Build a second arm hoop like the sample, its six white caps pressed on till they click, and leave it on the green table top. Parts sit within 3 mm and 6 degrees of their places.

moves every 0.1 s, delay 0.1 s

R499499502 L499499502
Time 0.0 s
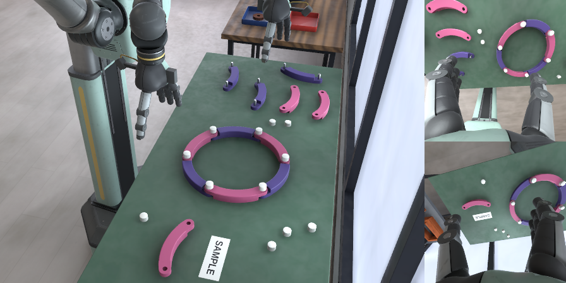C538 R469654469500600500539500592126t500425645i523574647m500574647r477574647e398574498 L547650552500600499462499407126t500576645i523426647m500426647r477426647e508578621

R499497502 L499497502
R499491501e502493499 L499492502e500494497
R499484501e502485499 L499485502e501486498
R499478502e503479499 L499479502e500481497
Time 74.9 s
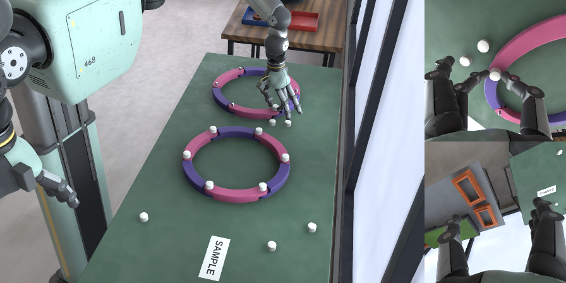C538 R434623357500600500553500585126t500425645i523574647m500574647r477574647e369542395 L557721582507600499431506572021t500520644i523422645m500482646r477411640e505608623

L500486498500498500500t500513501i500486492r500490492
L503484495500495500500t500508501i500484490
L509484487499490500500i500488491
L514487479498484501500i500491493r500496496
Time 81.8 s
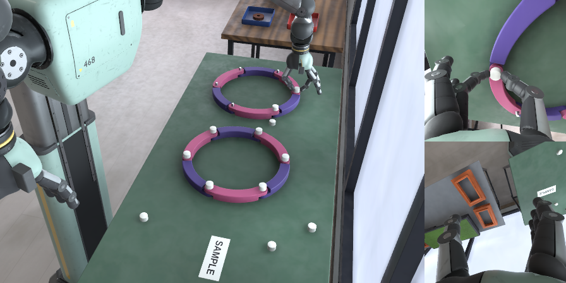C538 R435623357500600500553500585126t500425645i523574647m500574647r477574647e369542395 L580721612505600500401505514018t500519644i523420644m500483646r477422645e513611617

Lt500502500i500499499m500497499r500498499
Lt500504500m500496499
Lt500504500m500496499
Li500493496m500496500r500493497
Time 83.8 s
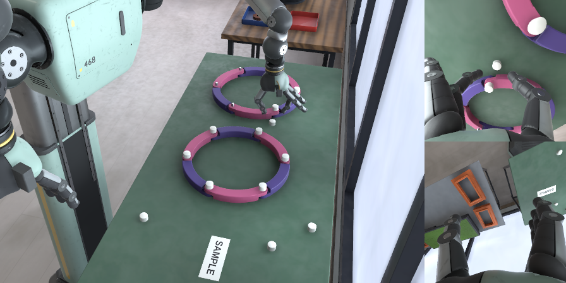C538 R434623357500600500553500585126t500425645i523574647m500574647r477574647e369542395 L554717569507600500400507499046t500533645i523401632m500469646r477397629e510609619

hold
hold
hold
L500499501
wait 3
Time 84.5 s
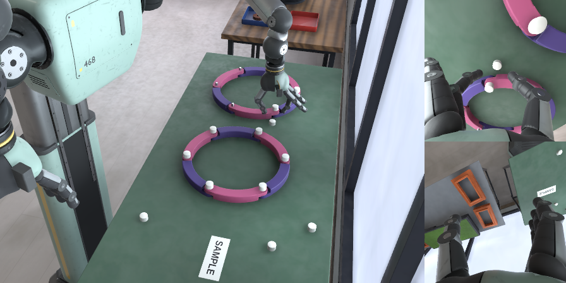C538 R434623357500600500553500585126t500425645i523574647m500574647r477574647e369542395 L555717569507600500400507499046t500533645i523401632m500469646r477397629e510609619

L499510500t500497500i500496497m500503500
L499521501t500493500m500506500
L499523501t500490500m500510500
L499519501t500488500m500511500
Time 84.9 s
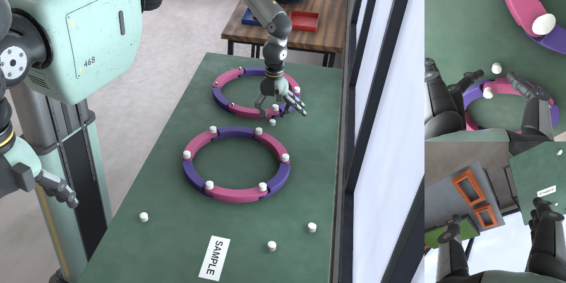C538 R434623357500600500553500585126t500425645i523574647m500574647r477574647e369542395 L555724570507600500400507499036t500528645i523398630m500474646r477397629e512611618

L499511500t500488500m500511500
L498505501
Lt500496499i500501501m500505499r500501501
L499499500t500493497i500504504m500511496r500503503
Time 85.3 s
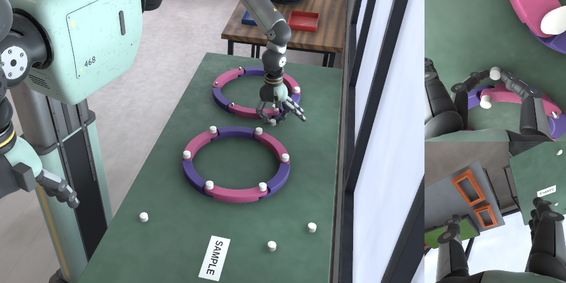C538 R434623357500600500553500585126t500425645i523574647m500574647r477574647e369542395 L554728570507600500400507499018t500518645i523398629m500483647r477397629e512612617

Lt500490496i500506505m500518493r500507506
L499498500i500507505m500517493r500508506
L499492500t500489496i500508506m500517493r500507506
L499484501i500505504r500506505
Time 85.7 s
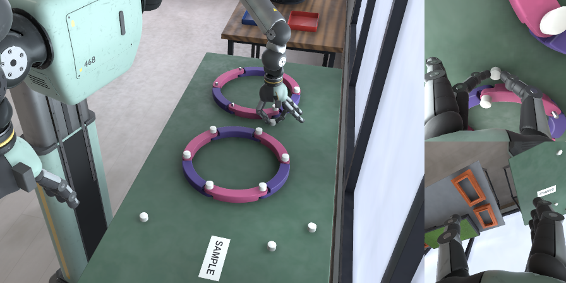C538 R434623357500600500553500585126t500425645i523574647m500574647r477574647e369542395 L554727570507600500400507499016t500518644i523408638m500485646r477405636e512612617

L498472503i500503502r500507504
L494465506
L486468515501501500500
Re502500499 L479478524501502501500e472490519
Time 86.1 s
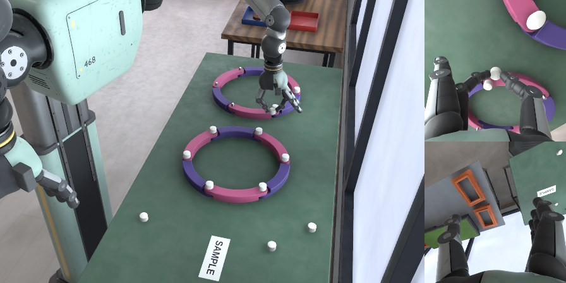C538 R434623357500600500553500585126t500425645i523574647m500574647r477574647e369542395 L552714573507600500400507500016t500518644i523413642m500485646r477415643e505607623

L471486533500503501500
L466493539499503501500
L462497545500503501500
L461497545500503500500
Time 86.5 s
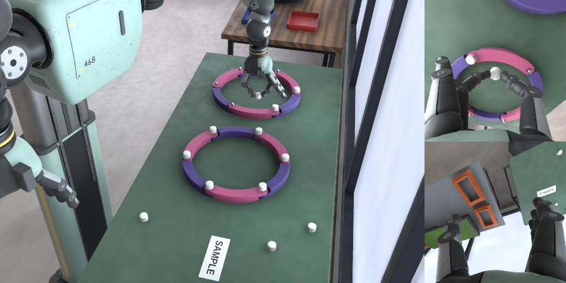C538 R434623357500600500553500585126t500425645i523574647m500574647r477574647e369542395 L537710589506600500400506504016t500518644i523414642m500485646r477417644e486601632

L461498544500504501500
L462500544501504501500e451486509
L463503543501503500500
L463504543500503501500
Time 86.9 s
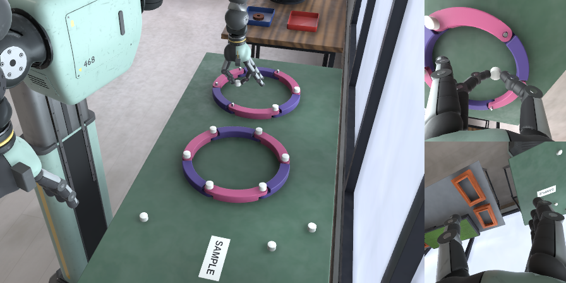C538 R434623357500600500553500585126t500425645i523574647m500574647r477574647e370542395 L521710609506600500401506510016t500518644i523414642m500485646r477417644e464594637

L465505540500503501500
L470506534500503500500e469492499
L479508524500502500500
L487509515
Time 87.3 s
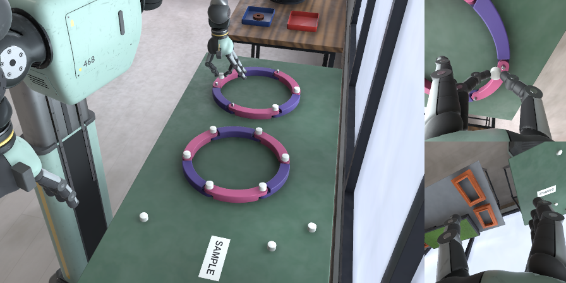C538 R434623357500600500553500585126t500425645i523574647m500574647r477574647e370542395 L508713623505600500401505514016t500518644i523414642m500485646r477417644e452590636

L494506507
hold
hold
hold
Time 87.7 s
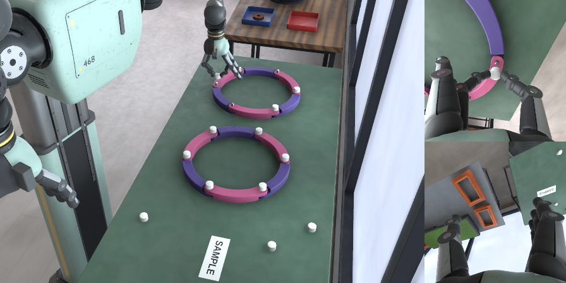C538 R434623357500600500553500585126t500425645i523574647m500574647r477574647e370542395 L506715625505600500401505514016t500518644i523414642m500485646r477417644e451590636

L498502496501500499500
L497504493501500498500
L498505494501500498500
L498505496501500498500
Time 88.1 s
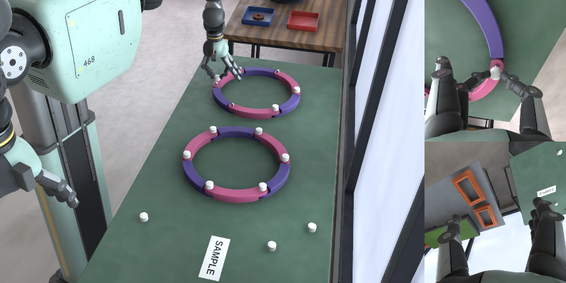C538 R434623357500600500553500585126t500425645i523574647m500574647r477574647e370542395 L506716623507600501401506514016t500518644i523414642m500485646r477417644e451591636

L498506498
L498506500
L500505500
L500504500
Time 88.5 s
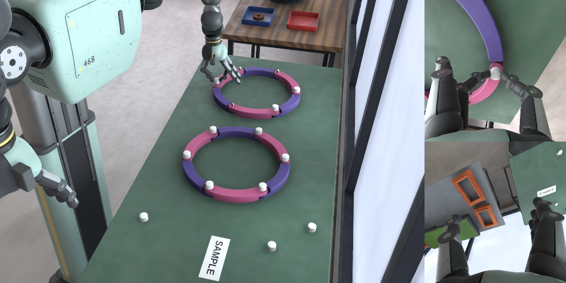C538 R434623357500600500553500585126t500425645i523574647m500574647r477574647e370542395 L506719623508600502401507514016t500518644i523414642m500485646r477417644e452592636

hold
hold
hold
L499502499t500482492i500496497m500526487r500493496
L499504498t500474487m500537478
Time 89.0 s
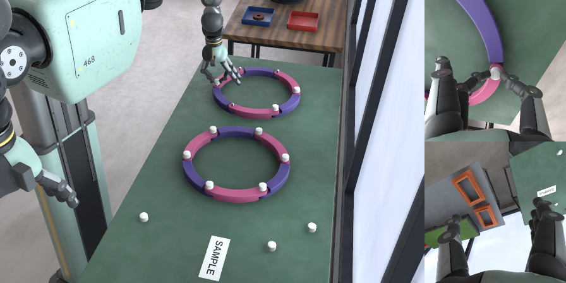C538 R434623357500600500553500585126t500425645i523574647m500574647r477574647e370542395 L506720623508600502401507514016t500518644i523414642m500485646r477417644e452593637

L500507499i500497498r500494496
L500509500t500474487m500537477r500497498
L500510500
L500511500i500497498
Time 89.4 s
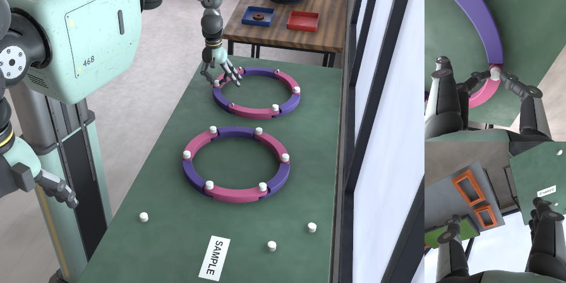C538 R434623357500600500553500585126t500425645i523574647m500574647r477574647e370542395 L506721622508600502401508514014t500516643i523414642m500485645r477413642e454594637

hold
hold
hold
L500507500t500487495i500499499m500521491r500499499
L499504500t500500501i500499500m500501500r500499500
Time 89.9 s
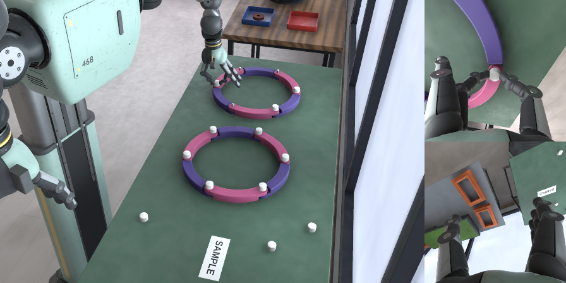C538 R434623357500600500553500585126t500425645i523574647m500574647r477574647e370542395 L505722622508600502401508514014t500516643i523413642m500484645r477413642e453594637

L500501500t500501500m500500501
L500499500t500501500r500499499
L500498500t500501500m500501500
L499498500t500501500m500500499
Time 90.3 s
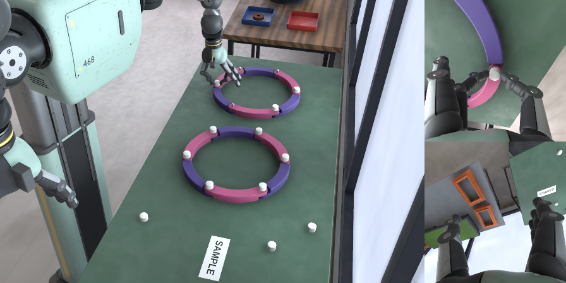C538 R434623357500600500553500585126t500425645i523574647m500574647r477574647e370542395 L506721622508600502401507514018t500518644i523413641m500482646r477414642e453593637

L499495500t500505500m500496499r500497499e495499500
L499491499t500511501i500492494m500490500r500491494e495498499
L500487496501501500500t500514501i500489492m500487501r500489492e496495499
L501484491501503500500t500511501i500489492m500490501r500490492
